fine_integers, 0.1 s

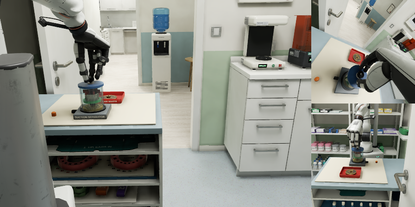R 534 -212 169, -2 1 -100, 81 -59 -2, 38, tips 20 36 177, 34 95 178, 8 95 178, -14 59 83, -31 58 75. Base. Camera -517 -143 397, 90 -29 -32, -31 -95 -1
53418,-21214,16859,-27889,-14138,264,3770,2000,3604,17674,3391,9476,17788,849,9532,17796,-1414,5869,8252,-3124,5776,7506,0,0,0

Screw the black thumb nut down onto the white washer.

53432,-21306,16912,-26226,-17118,107,4463,2078,3263,17672,3395,9911,17792,847,9896,17801,-1446,5748,8926,-3124,5676,8006,-6,-5,-2
